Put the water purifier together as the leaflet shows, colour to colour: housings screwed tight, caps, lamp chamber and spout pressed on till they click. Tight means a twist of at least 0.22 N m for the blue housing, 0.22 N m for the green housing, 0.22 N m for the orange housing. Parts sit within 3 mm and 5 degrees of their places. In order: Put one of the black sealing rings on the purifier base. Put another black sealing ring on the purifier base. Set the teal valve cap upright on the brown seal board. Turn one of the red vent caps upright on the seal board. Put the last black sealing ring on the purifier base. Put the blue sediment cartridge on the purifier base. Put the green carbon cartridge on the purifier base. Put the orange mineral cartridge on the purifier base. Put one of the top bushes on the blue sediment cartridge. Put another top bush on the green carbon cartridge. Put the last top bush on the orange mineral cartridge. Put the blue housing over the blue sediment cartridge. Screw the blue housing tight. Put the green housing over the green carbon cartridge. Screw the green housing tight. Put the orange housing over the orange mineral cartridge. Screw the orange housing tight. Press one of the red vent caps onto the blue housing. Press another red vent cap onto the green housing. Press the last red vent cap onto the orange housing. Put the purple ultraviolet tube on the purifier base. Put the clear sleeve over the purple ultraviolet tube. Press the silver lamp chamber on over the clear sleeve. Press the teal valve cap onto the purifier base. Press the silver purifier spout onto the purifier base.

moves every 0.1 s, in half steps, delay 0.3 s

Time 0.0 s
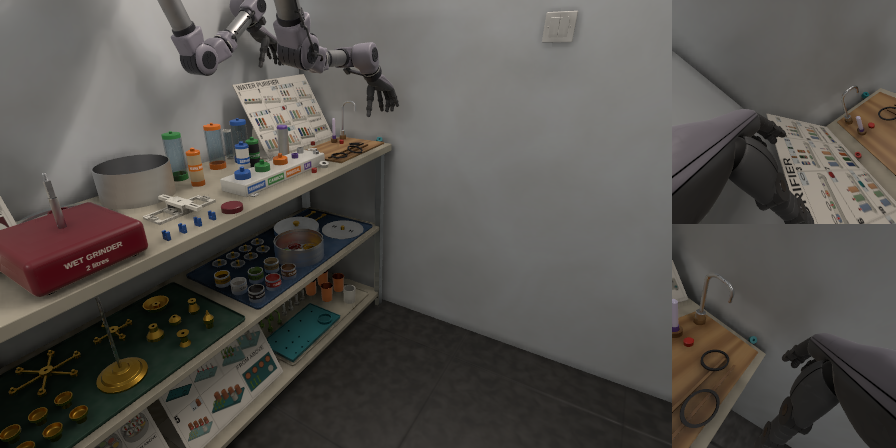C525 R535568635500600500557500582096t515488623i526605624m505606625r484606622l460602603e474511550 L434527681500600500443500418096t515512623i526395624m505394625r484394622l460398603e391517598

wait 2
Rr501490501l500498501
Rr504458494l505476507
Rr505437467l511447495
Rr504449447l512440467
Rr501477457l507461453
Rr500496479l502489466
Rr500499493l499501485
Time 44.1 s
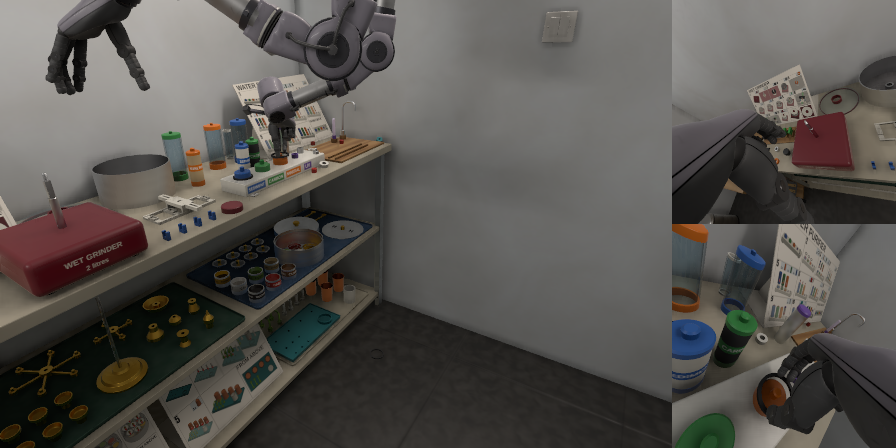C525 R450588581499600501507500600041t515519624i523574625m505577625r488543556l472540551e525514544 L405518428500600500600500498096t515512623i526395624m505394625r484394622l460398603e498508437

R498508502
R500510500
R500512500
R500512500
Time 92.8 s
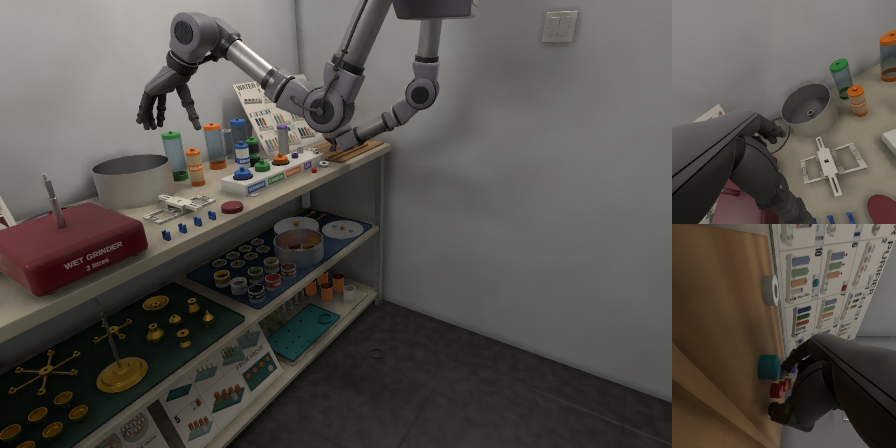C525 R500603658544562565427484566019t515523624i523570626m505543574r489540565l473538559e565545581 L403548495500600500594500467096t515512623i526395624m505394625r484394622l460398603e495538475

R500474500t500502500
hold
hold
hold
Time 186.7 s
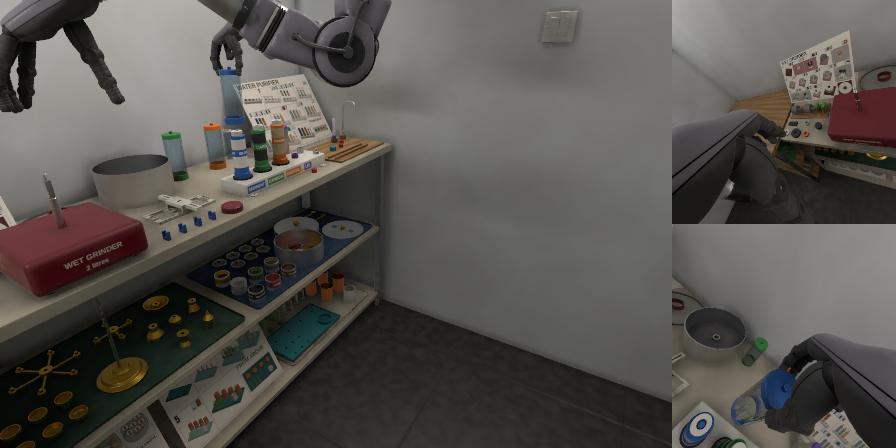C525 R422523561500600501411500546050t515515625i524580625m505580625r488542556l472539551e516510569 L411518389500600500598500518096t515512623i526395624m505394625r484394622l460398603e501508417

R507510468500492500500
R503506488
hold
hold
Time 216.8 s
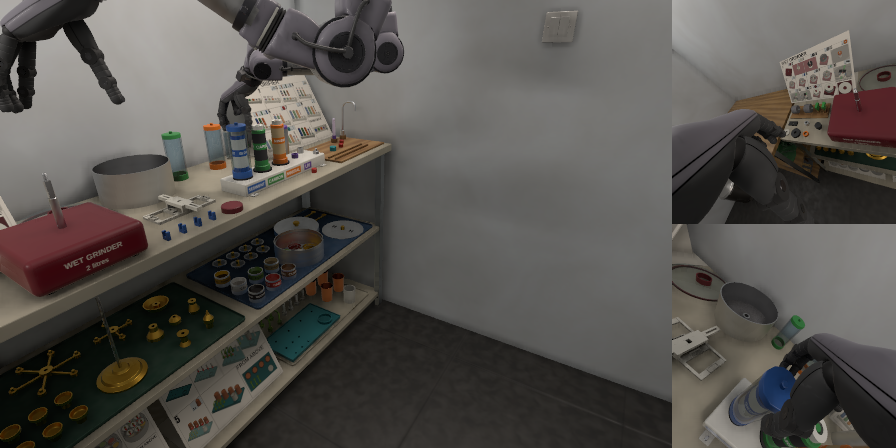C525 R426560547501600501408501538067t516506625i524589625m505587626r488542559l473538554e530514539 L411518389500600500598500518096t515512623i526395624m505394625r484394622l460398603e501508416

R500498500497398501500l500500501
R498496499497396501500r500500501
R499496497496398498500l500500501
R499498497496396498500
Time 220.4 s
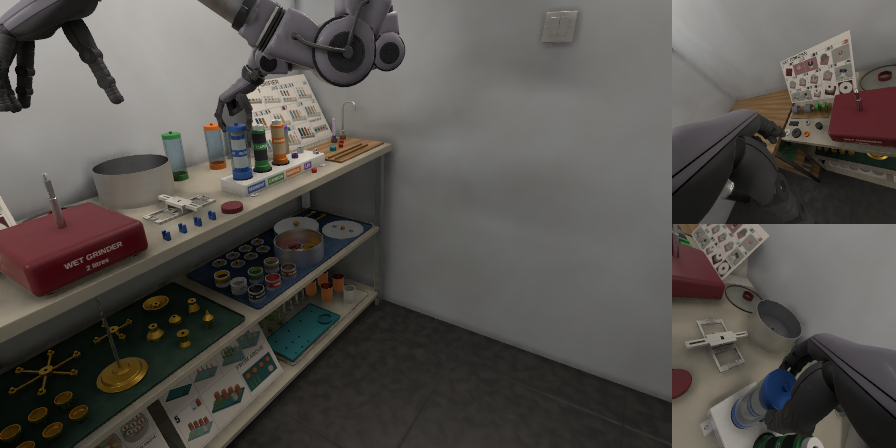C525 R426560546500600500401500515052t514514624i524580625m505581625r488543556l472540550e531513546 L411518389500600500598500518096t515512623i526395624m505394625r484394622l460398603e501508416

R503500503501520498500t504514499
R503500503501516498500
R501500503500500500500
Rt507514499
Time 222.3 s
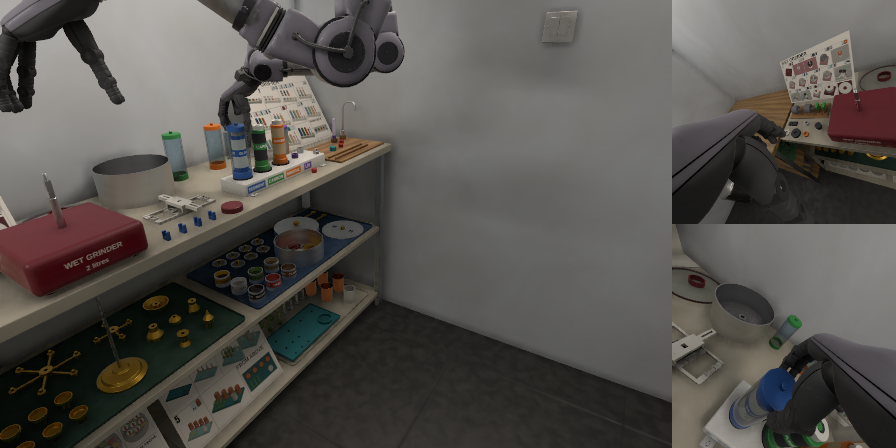C525 R426560547499600500414499550051t512513624i524581625m505580625r488543556l472540550e529514536 L411518389500600500598500518096t515512623i526395624m505394625r484394622l460398603e501508416

Ri500501500m500501500
Rt501495500i500505500m500505500
Rt502492500i501508500m500509500r500498504l500499504
Rt502493500r500497506l501497505
Rt502496500i500503500m500504500r500497507l501498506
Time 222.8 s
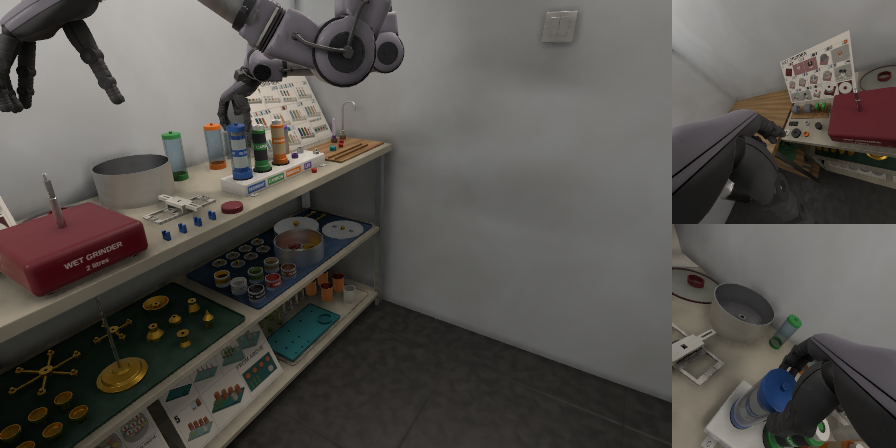C525 R426560546499600500414499551056t511511624i524583625m505582625r488543556l472540550e529514535 L411518389500600500598500518096t515512623i526395624m505394625r484394622l460398603e501508416

Rr500499505l500499505
Rr500500504l500500504
R499488502t501500500
R497464503500496500500
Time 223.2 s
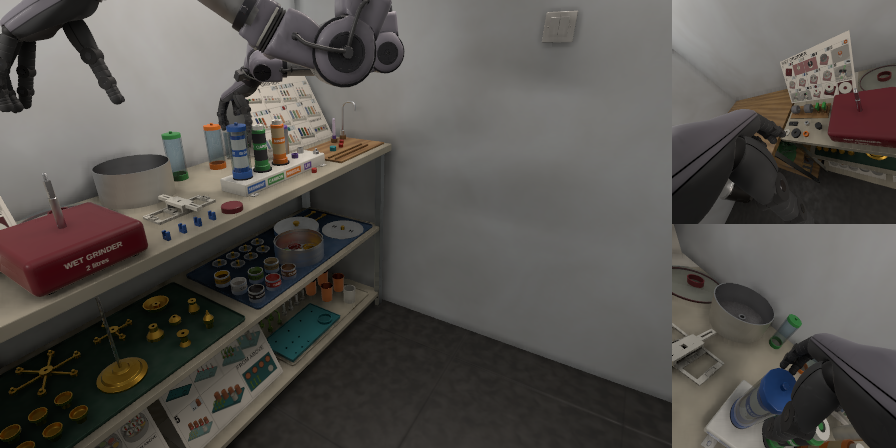C525 R426560546499600500414500551071t514504624i524590625m505590625r489540562l473537555e529514535 L411518389500600500598500518096t515512623i526395624m505394625r484394622l460398603e501508416

R477450512500488500500
R448454525501478498500
R422472540501472498500t500499500i500501500m500501500
R408490547500470500500
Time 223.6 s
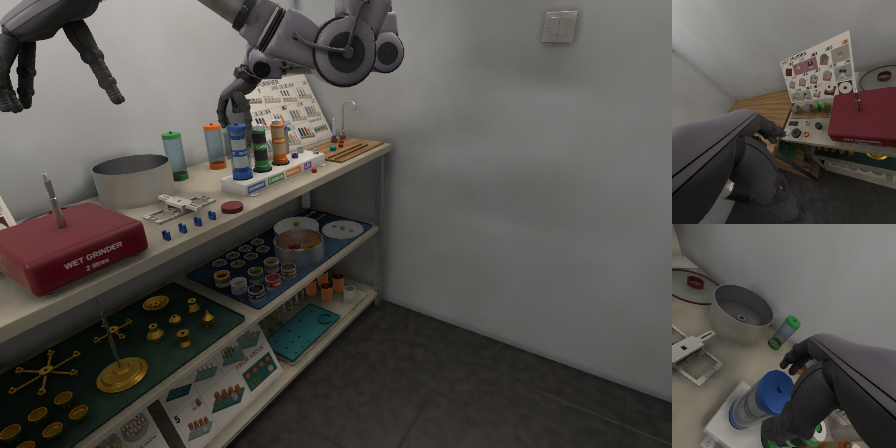C525 R426557547499600500414499550071t515504624i524590625m505590625r489540566l473537559e529514536 L411518389500600500598500518096t515512623i526395624m505394625r484394622l460398603e501508416

R404506550500470500500
R404514550500470500500
R402518549499470502500
R402520549499470502500
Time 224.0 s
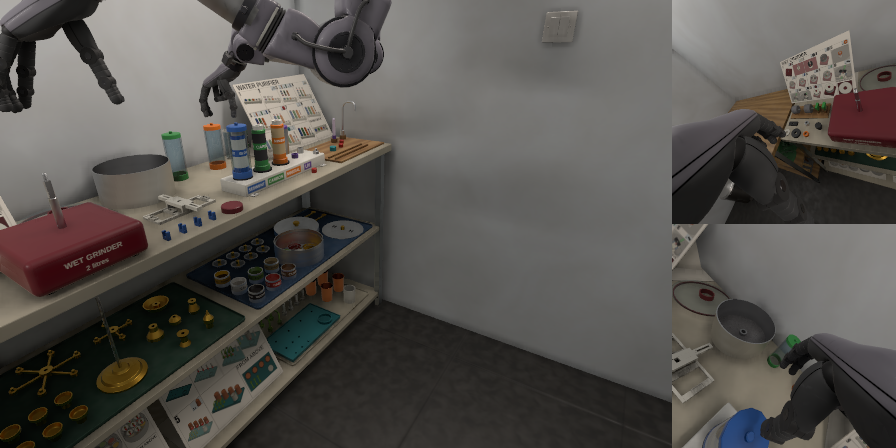C525 R411551554500600500406500534072t515503624i524590625m505591625r489540566l473537559e515515550 L411518389500600500598500518096t515512623i526395624m505394625r484394622l460398603e501508416

R402522551500470500500
R402520549499470502500
R405520548499470502500
R413522545501472503500
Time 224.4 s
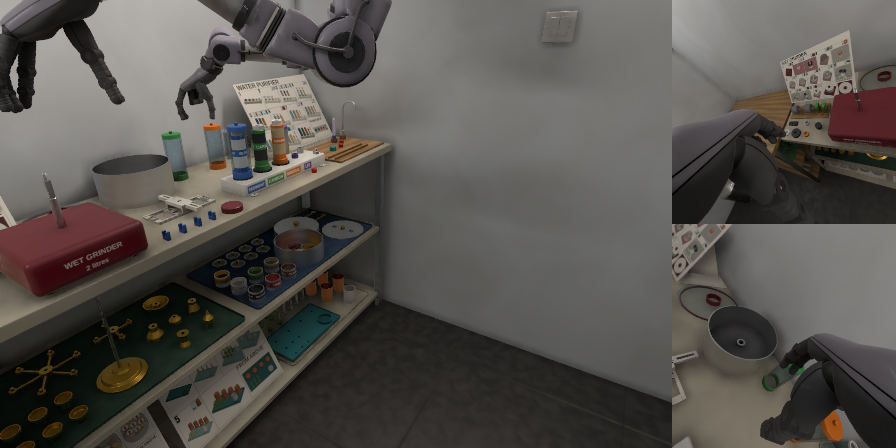C525 R391555564501600500401501512073t515503624i524591625m505591625r489540566l473537559e496510562 L411518389500600500598500518096t515512623i526395624m505394625r484394622l460398603e501508416

R428524536502478501500
R451526522500484500500
R474522510500490500500
R489512504
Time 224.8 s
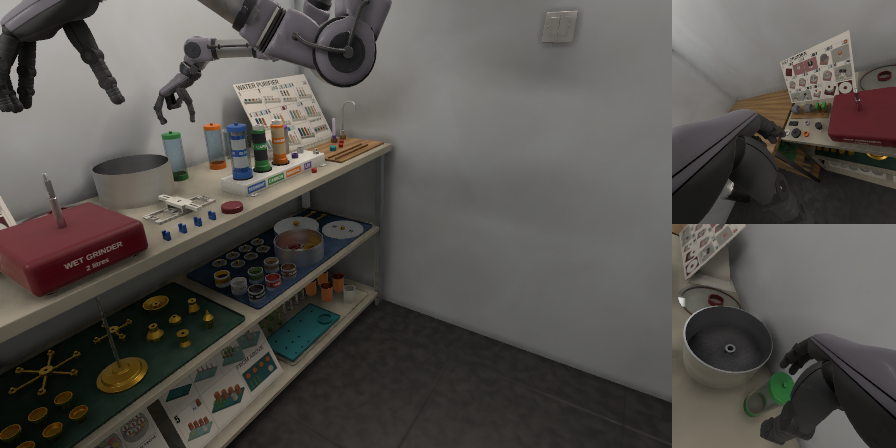C525 R372559575501600500400501491073t515503624i524591625m505591625r489540566l473537559e474501564 L411518389500600500598500518096t515512623i526395624m505394625r484394622l460398603e501508417

hold
hold
hold
hold
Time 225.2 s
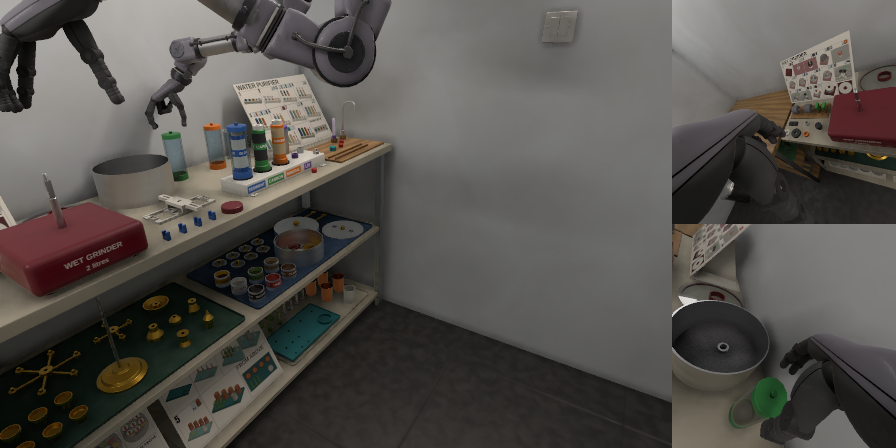C525 R365563578501600500402501482073t515503624i524591625m505591625r489540566l473537559e462493562 L411518389500600500598500518096t515512623i526395624m505394625r484394622l460398603e501508417

hold
R499500497
hold
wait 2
R502518501499500502500
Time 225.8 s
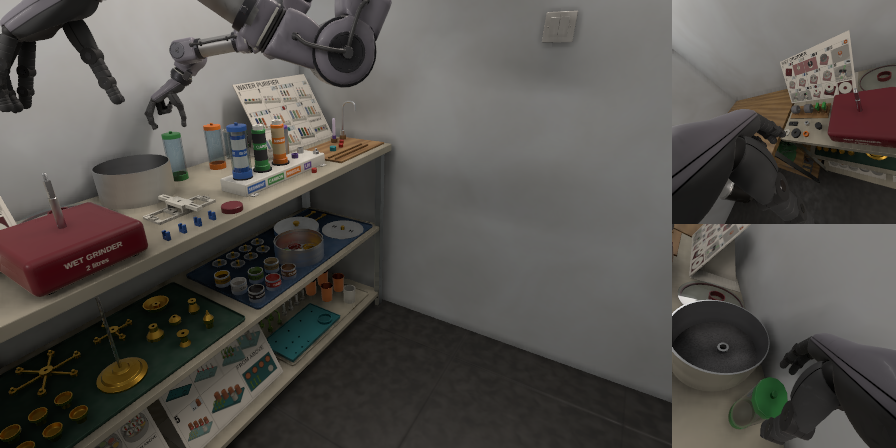C525 R365563578501600500402501483073t515503624i524591625m505591625r489540566l473537559e463493562 L411518389500600500598500518096t515512623i526395624m505394625r484394622l460398603e501508416

R501534503501498503500
R502540501
R499532502t500503500i500498500m500498500
R500522500t500505500i499495500m500495500
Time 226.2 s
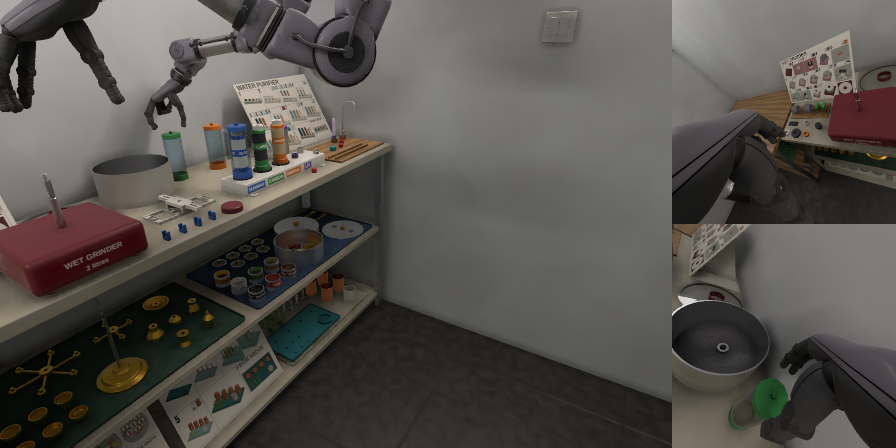C525 R364564578500600500402500483073t515503624i524591625m505591625r489540566l473537559e462493561 L411518389500600500598500518096t515512623i526395624m505394625r484394622l460398603e501508416

R500512500500500500500t500505500
R500506500t500504500i500498500m500498500
Rt501511500i500495500m500495499r500500498l500500498
Rt500501500i500499500m500499500r500500501l500500501
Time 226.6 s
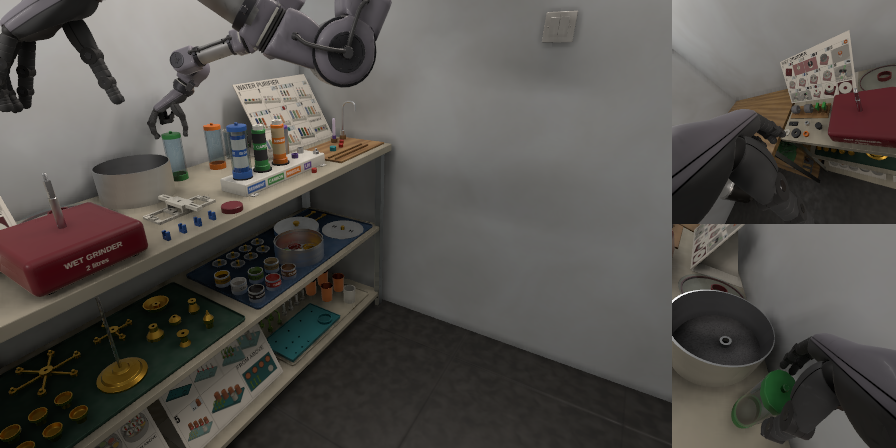C525 R365571578500600500402500482068t515505624i524589625m505589625r489540566l473537559e458490559 L411518389500600500598500518096t515512623i526395624m505394625r484394622l460398603e501508416

Rt500501500i500499500m500499500r500500501l500500501
Ri500497500m500497500
Ri499493500m500493500
R500498500i499490500m500490500
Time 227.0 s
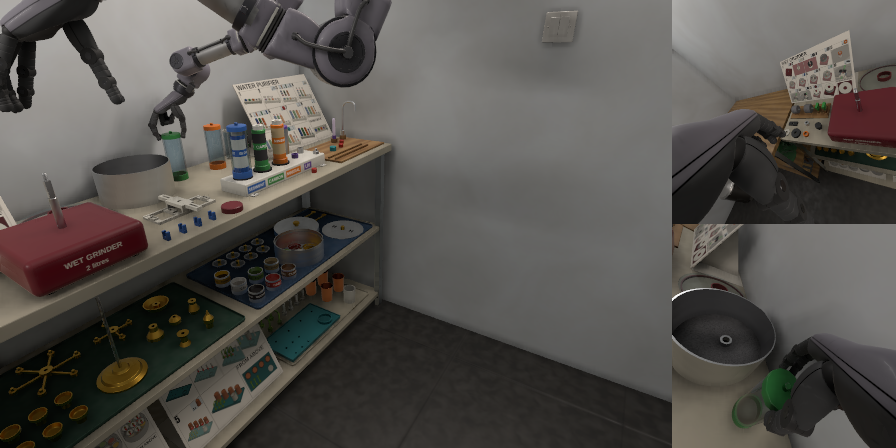C525 R365572578500600500402500482056t515513624i524584625m505584625r489540565l473537558e457490559 L411518389500600500598500518096t515512623i526395624m505394625r484394622l460398603e501508416

R500494500t500505500i500499500m500499500
R503480499t501516499i500498500m500499499r500500498l500500498
R509460495t502526496i500495499m500496498r500500497
R527452483t501524496i499490499m500490498l500500497
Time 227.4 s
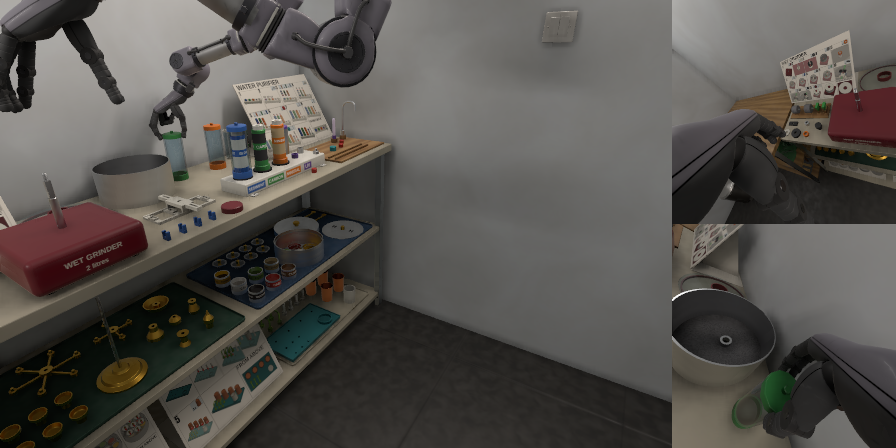C525 R365571578500600500402500482054t515509624i523578625m505578625r489540566l473537560e457490559 L411518389500600500598500518096t515512623i526395624m505394625r484394622l460398603e501508416

R546448470t501523496i499486498m500486497r500500497
R556452461i499485498r500500497l500500498
R553458464t502522496l500500498
R532474477i499487498r500500497l500500498
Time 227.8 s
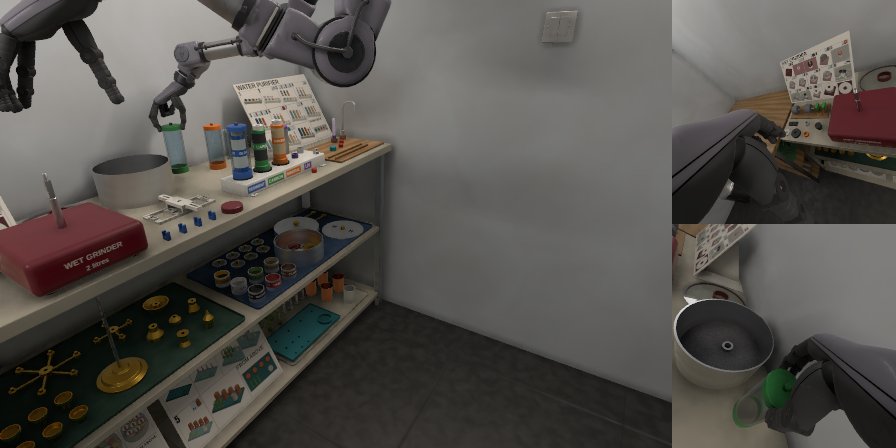C525 R368563576499600501402500482051t515515624i524581625m505582625r489540563l473537557e466496562 L411518389500600500598500518096t515512623i526395624m505394625r484394622l460398603e501508416

hold
R498498499r500501497l500501498
hold
B499500500
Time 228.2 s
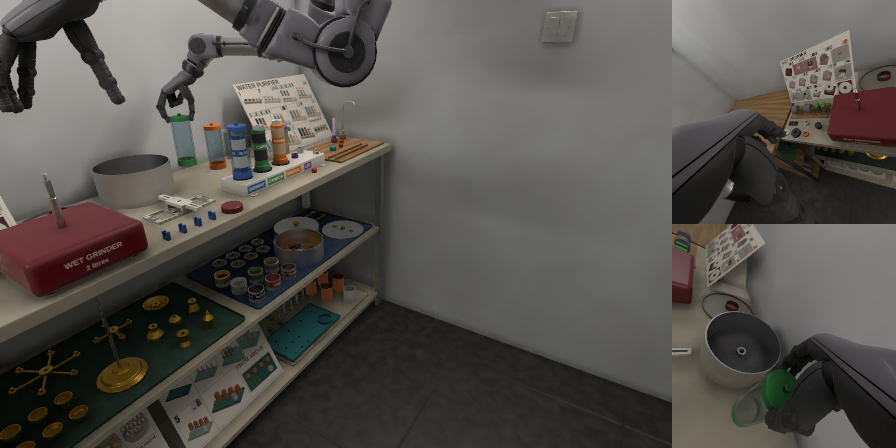C525 R377556569499600501402499482051t514514624i523580625m505581625r489540560l473537555e481503566 L412518389500600500598500518096t515512623i526395624m505394625r484394622l460398603e501508416

Rr500501498l500501498 B492496505
B480490513
B466483523
B455477530
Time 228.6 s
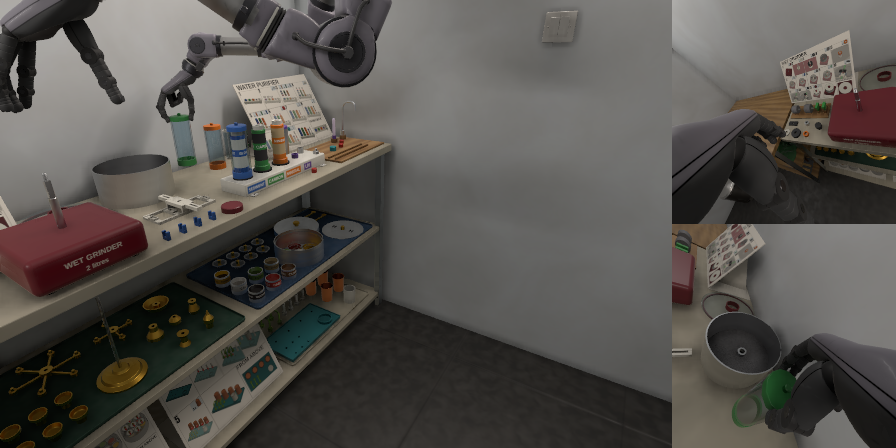C525 R377556569500600500402500482051t514514624i523580625m505581625r488541557l473538553e481503566 L412518389500600500598500518096t515512623i526395624m505394625r484394622l460398603e501508416

Rt503524495r500501500l500501499 B448474535
B447473536
B450475534
B458478529
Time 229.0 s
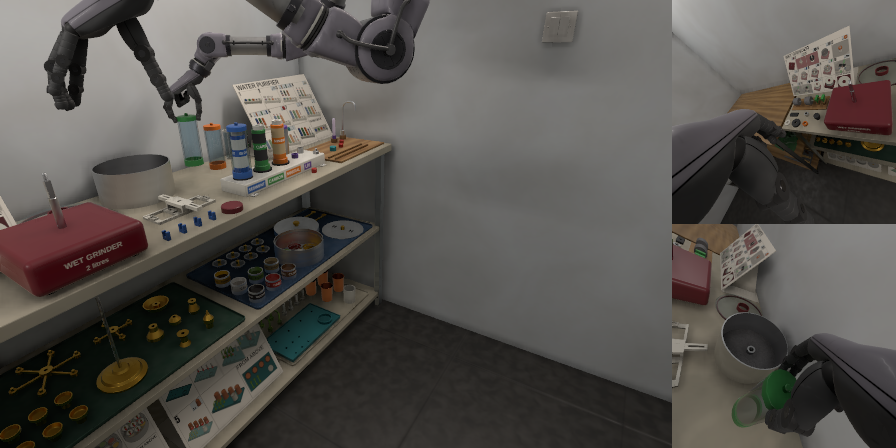C525 R385556568500600500403500475051t514514624i523580625m505581625r488542556l472539552e487503571 L432518391500600500597500525096t515512623i526395624m505394625r484394622l460398603e516508423

B470485520
B484492511
hold
hold
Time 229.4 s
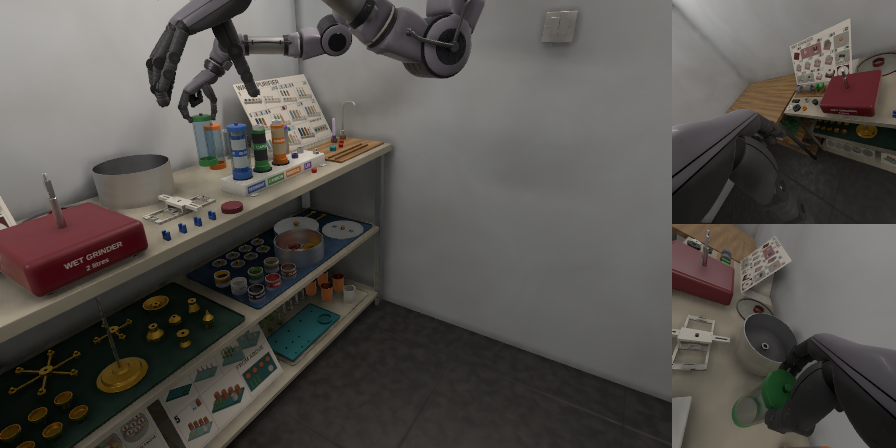C525 R395557568500600500406500466051t515514624i523580625m505581625r488543556l472540551e497503580 L459518396500600500594500533096t515512623i526395624m505394625r484394622l460398603e541508436

hold
hold
hold
hold
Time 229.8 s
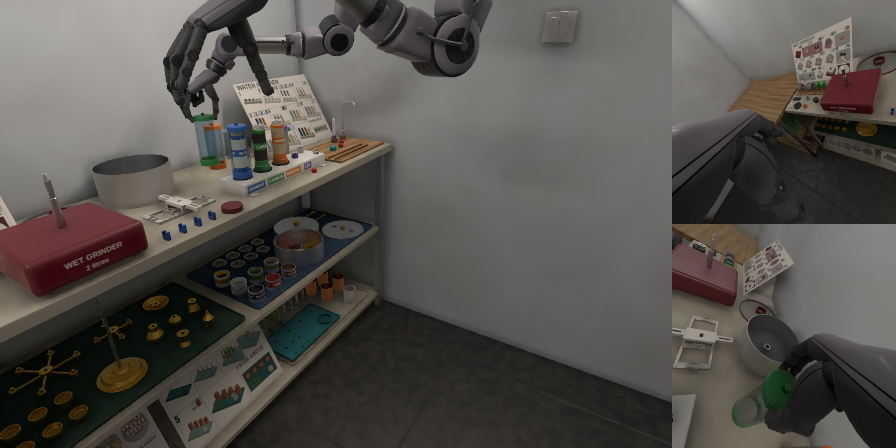C525 R396556568499600500406500465051t515514624i523580625m505581625r488543556l472540551e499503582 L461518396500600500594500535096t515512623i526395624m505394625r484394622l460398603e545508439

R513478499500484500500
R526456498500466500500
R536436500500452500500
R543428497500444500500
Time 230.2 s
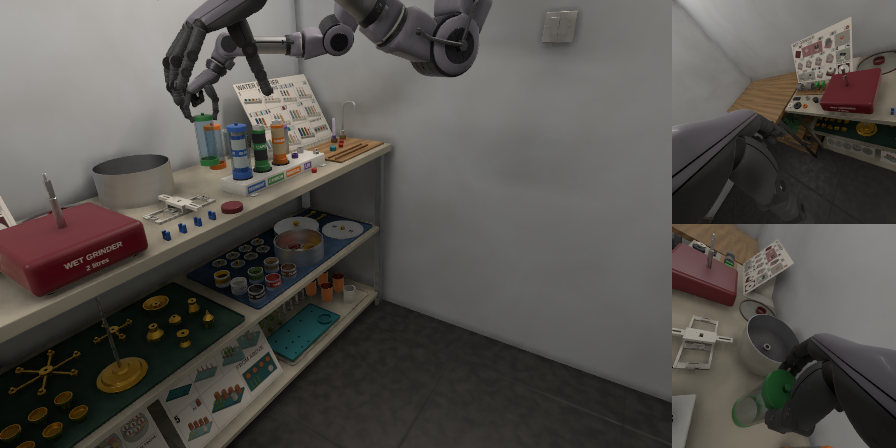C525 R396556568500600500407500464051t515514624i523580625m505581625r488543556l472540551e499503582 L461518396500600500594500535096t515512623i526395624m505394625r484394622l460398603e545508439

R551418495498436499500
R554418495499434497500
R558416495499430497500
R564424494499432497500
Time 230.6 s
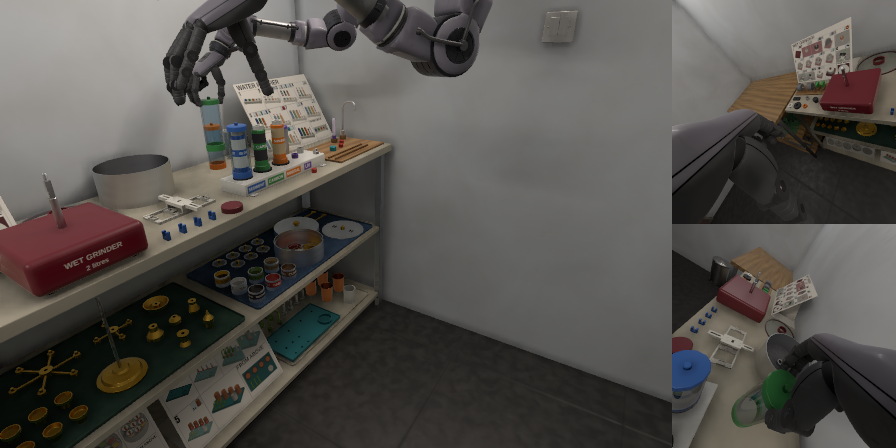C525 R404543567499600501425499434051t515514624i523580625m505581625r488543556l472540551e501500594 L461518396500600500594500535096t515512623i526395624m505394625r484394622l460398603e545508439

R575438495499432497500
R584454493499434497500
R586474492498436496500
R582492492498442496500
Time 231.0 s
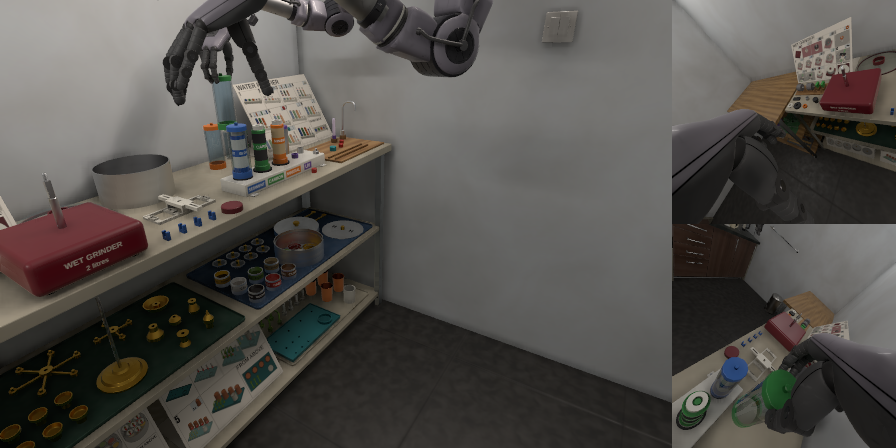C525 R417527566499600501465500406051t515514624i523580625m505581625r488543556l472540551e501490608 L461518396500600500594500535096t515512623i526395624m505394625r484394622l460398603e545508439

R567504494499456497500
R548512496499468497500
R524510499499482497500
hold
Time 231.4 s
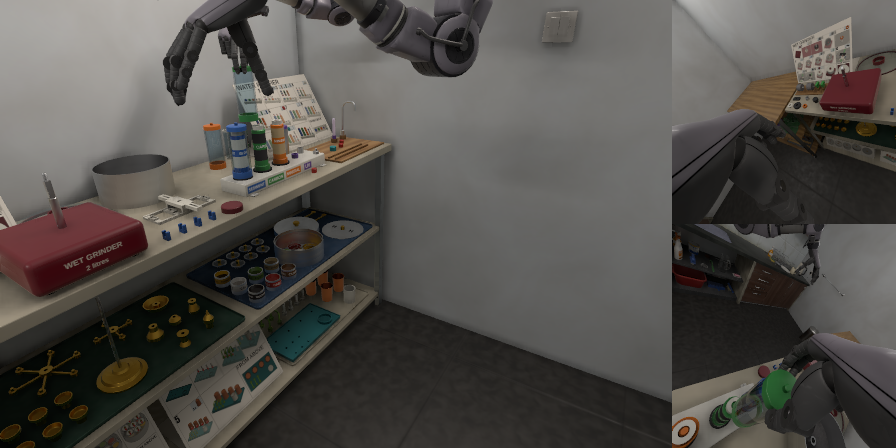C525 R434522564499600500507500400051t515514624i523580625m505581625r488543556l472540551e503483618 L461518396500600500594500535096t515512623i526395624m505394625r484394622l460398603e545508439

hold
hold
R497506501
R496514502
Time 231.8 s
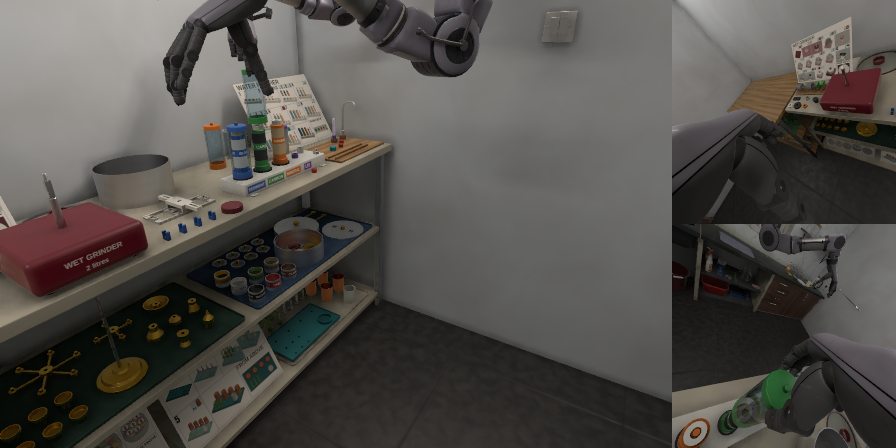C525 R438524564500600500518500402051t515514624i523580625m505581625r488543556l472540551e504483619 L461518396500600500594500535096t515512623i526395624m505394625r484394622l460398603e545508439

R497532501
R500550500
R500570500
R500582500
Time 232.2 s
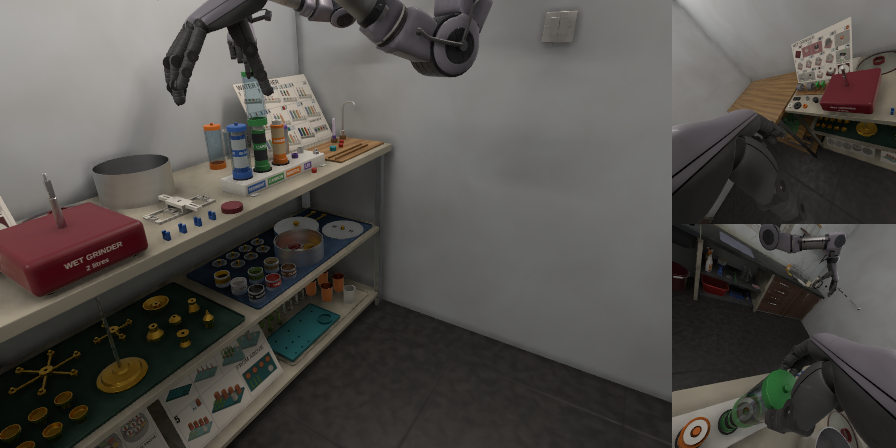C525 R438526564500600500518500402051t515514624i523580625m505581625r488543556l472540551e504484618 L461518396500600500594500535096t515512623i526395624m505394625r484394622l460398603e545508439

R500580500
R500576500
R500560500
R500548500
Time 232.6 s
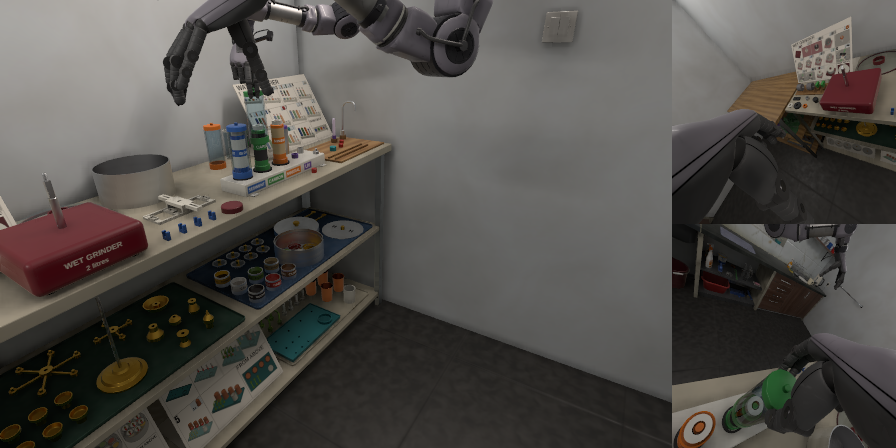C525 R438541564501600500518500402051t515514624i523580625m505581625r488543556l472540551e507492610 L461518396500600500594500535096t515512623i526395624m505394625r484394622l460398603e545508439

R500532500
R500520500
hold
hold
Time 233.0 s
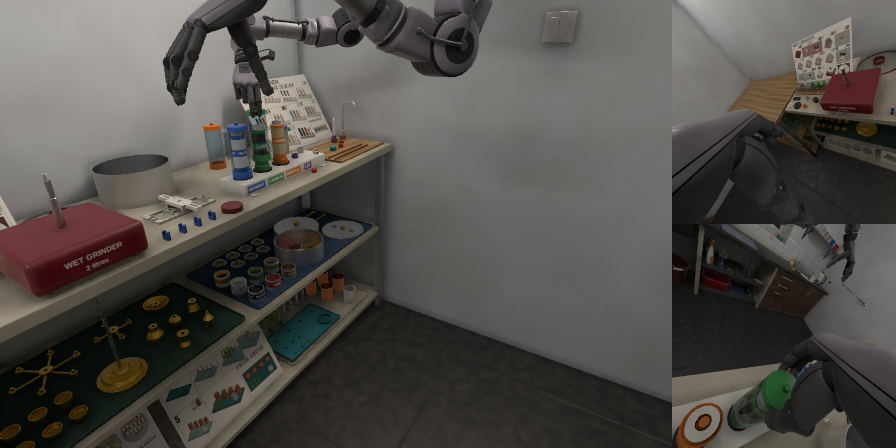C525 R438554564501600500518500402051t515514624i523580625m505581625r488543556l472540551e508498603 L461518396500600500594500535096t515512623i526395624m505394625r484394622l460398603e545508439

hold
hold
hold
R497500501
R497502501
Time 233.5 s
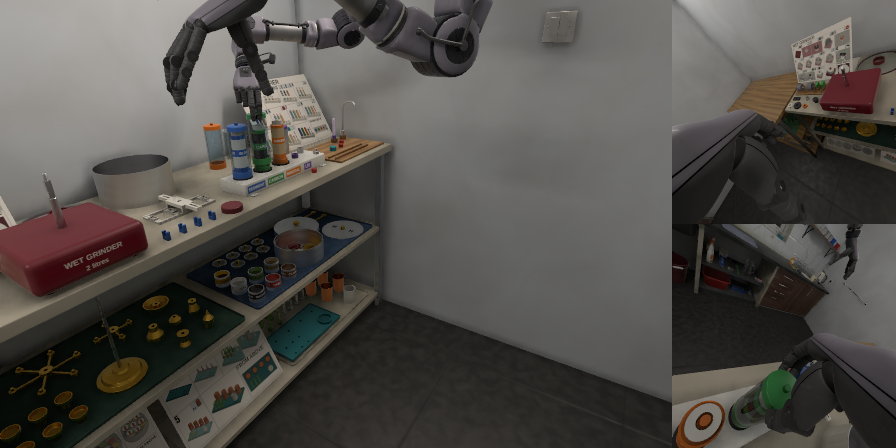C525 R438555564500600500518500402051t515514624i523580625m505581625r488543556l472540551e509499602 L461518396500600500594500535096t515512623i526395624m505394625r484394622l460398603e545508439

R497504501
R500506500
R500508500
R500510500
R500512500
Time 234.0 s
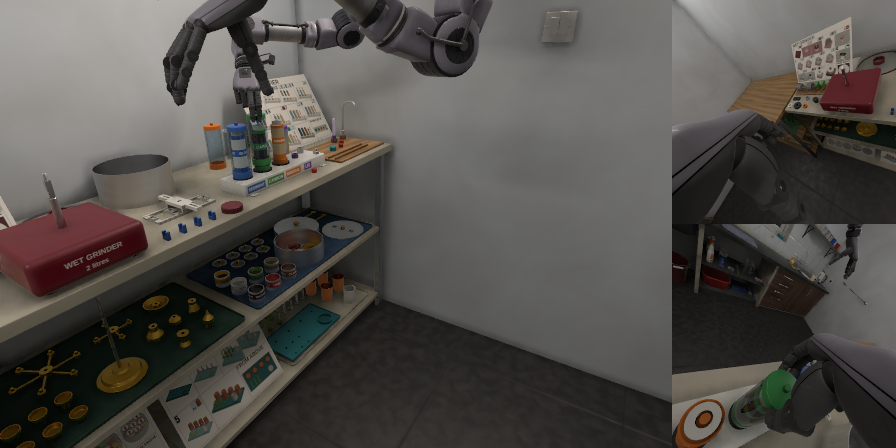C525 R438556564500600500518500402051t515514624i523580625m505581625r488543556l472540551e508499601 L461518396500600500594500535096t515512623i526395624m505394625r484394622l460398603e545508439

R500510500
R498506499
R497498501
hold
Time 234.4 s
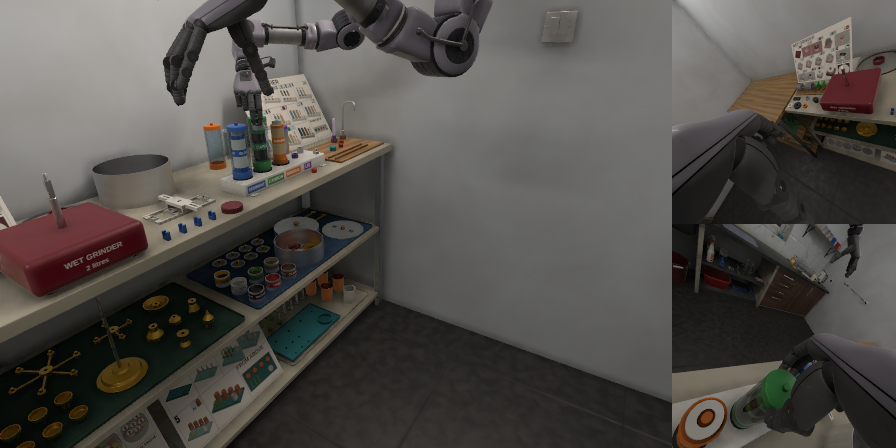C525 R438558564501600500518500402051t517514624i524580625m505580625r488543556l472540551e508500600 L461518396500600500594500535096t515512623i526395624m505394625r484394622l460398603e545508439

hold
hold
Rt500523496
hold
R496500499499508502500t499521497i499488499m500489498
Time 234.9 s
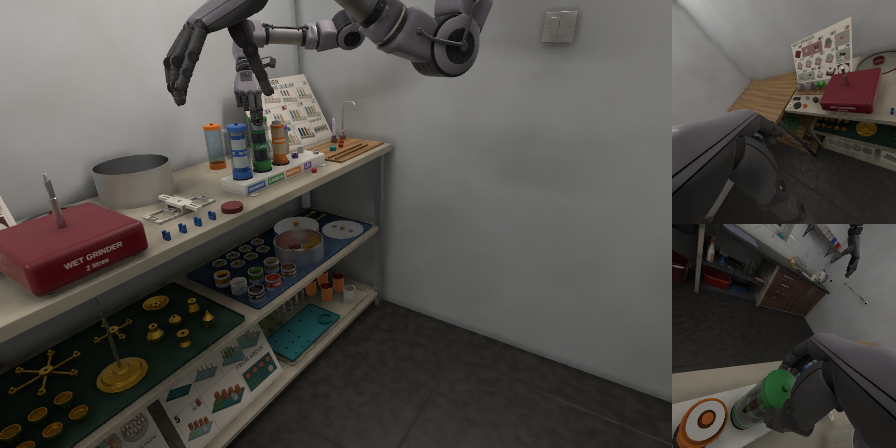C525 R438558564500600500518500402051t517515624i524580625m505581625r488543556l472540551e509500600 L461518396500600500594500535096t515512623i526395624m505394625r484394622l460398603e545508439

R496500499499524502500t499519497i499489499m500490498
R496500499500550500500t499518497i499490499
R494500501502578501500t499517497m500491498
R494500501502600501500i500491499
R496500502501604503500t499516498
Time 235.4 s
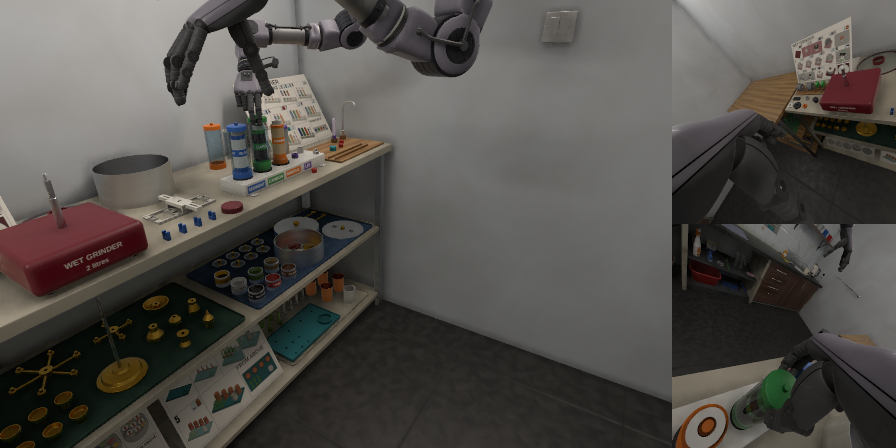C525 R438558564500600500507500400051t516514624i524580625m505581625r488543556l472540551e510499602 L461518396500600500594500535096t515512623i526395624m505394625r484394622l460398603e545508439

R496500502501606503500
R496500502501608503500t498516498m500492498
R496500502502608504500
R496500502502606504500i500492500m500493499
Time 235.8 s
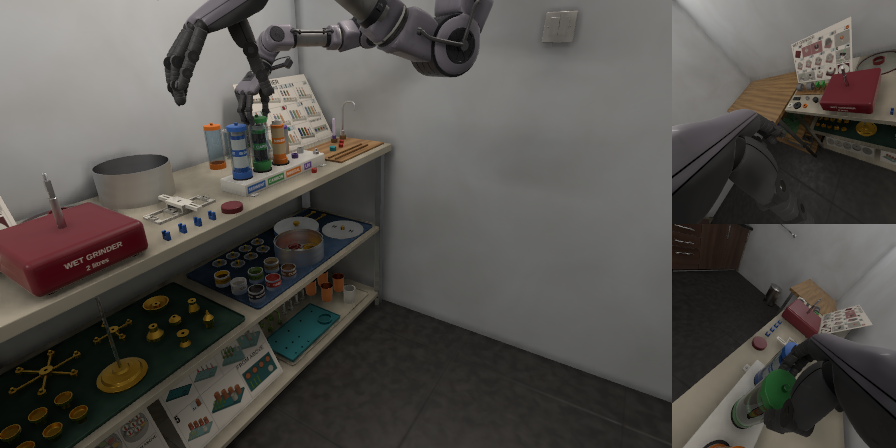C525 R438558564501600501442501419051t516514624i524580625m505580625r488543556l472540551e524500608 L462518396500600500594500535096t515512623i526395624m505394625r484394622l460398603e545508439

R496500502503608502500
R497500505503606502500
R498502503504606501500i500493499
R499502504504606501500
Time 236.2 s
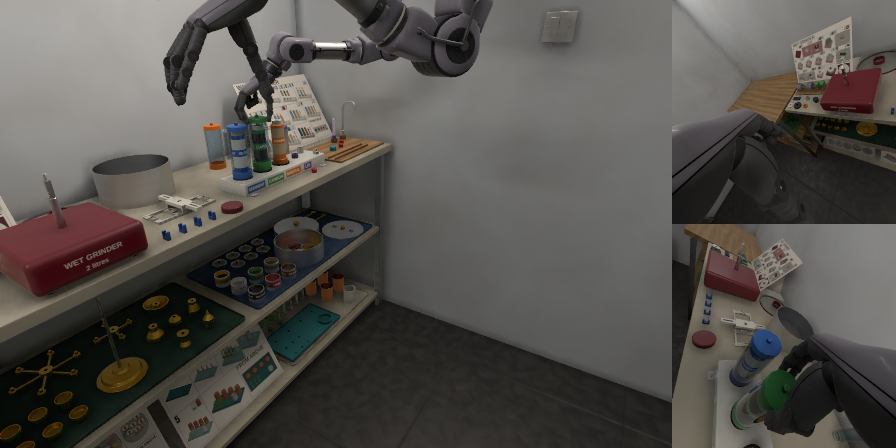C525 R438558563501600500402501482051t515513624i523580625m505580625r488543556l472540551e539509593 L462518396500600500594500535096t515512623i526395624m505394625r484394622l460398603e545508439

R499502504503608499500
R499502504503608499500
R499502504503608499500
R501502503503608499500
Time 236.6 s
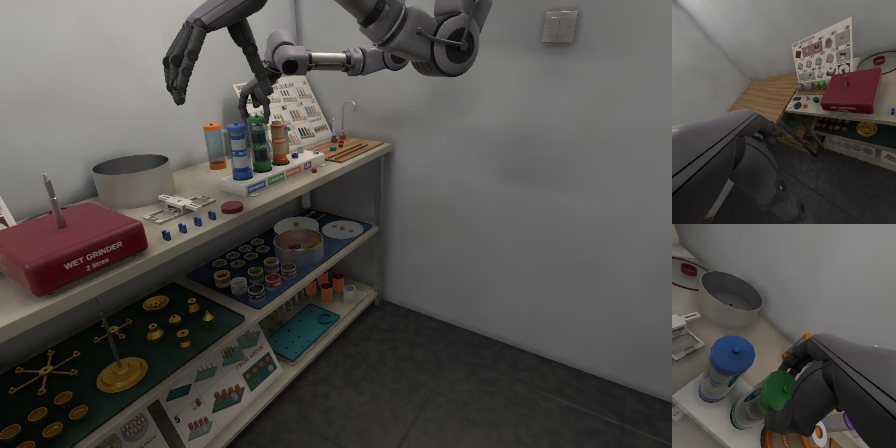C525 R437558563500600500416501555051t514513624i523579625m505580625r488543556l472540551e539515570 L461518396500600500594500535096t515512623i526395624m505394625r484394622l460398603e545508439

R502502504504606498500t502517498
R502502501504608498500
R502500501501582498500t501508500i500497500m500496500
R502500501501540498500t499500500i500499500m500499500
